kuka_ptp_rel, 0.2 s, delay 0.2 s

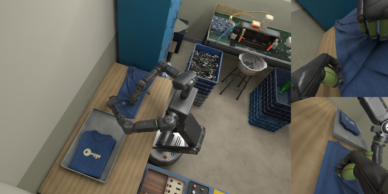R joints 72 29 -87 105 74 -51 -1, 420 27 833, 0 1 -100, 24 97 1, 0, tips 14 39 125, 22 51 126, 4 50 126, -13 47 122, -27 49 109. L joints 76 32 -89 68 104 -48 -40, 587 112 817, 1 0 -100, -41 91 -1, 11, tips 16 -36 123, 21 -61 125, 4 -63 124, -13 -59 121, -28 -61 109. Torso joints 373. Base. Camera 50 928 2490, 16 -52 -84, -90 -42 9

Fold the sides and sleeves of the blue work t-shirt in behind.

R: PTP_REL {A1 -0.06, A2 0.38, A3 -0.02, A4 0.64, A5 -0.25, A6 -0.05, A7 0.34}
L: GRIP(13.0)
L: SET_index({index_x -1.0, index_y -1.3, index_z 0.5})
L: SET_middle({middle_x 0.1, middle_y 1.4, middle_z 0.1})
L: SET_ring({ring_x 0.0, ring_y 1.4, ring_z 0.0})
L: SET_little({little_x -0.1, little_y 1.5, little_z 0.0})
